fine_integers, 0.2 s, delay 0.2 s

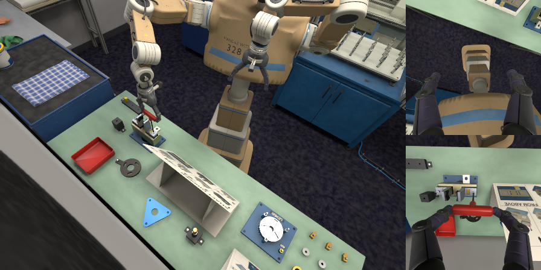R 456 -331 253, 1 -2 -100, 36 93 -1, 73, tips 0 -47 146, 0 43 146. L 281 39 416, 0 0 -100, 0 -100 0, 126, tips 0 75 146, 0 -74 147. Base. Camera 989 41 1004, -56 -13 -82, -31 95 6
45600,-33083,25320,5752,30788,-240,7296,0,-4678,14583,0,4278,14625,28061,3860,41583,-31399,5,34,12610,0,7457,14601,0,-7407,14654,0,0,0

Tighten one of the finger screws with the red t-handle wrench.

45603,-33212,24959,19408,24689,-245,5806,0,-1403,13917,0,-153,13243,28070,3857,41599,-31395,3,26,12610,0,7457,14601,0,-7409,14653,-10,-5,0
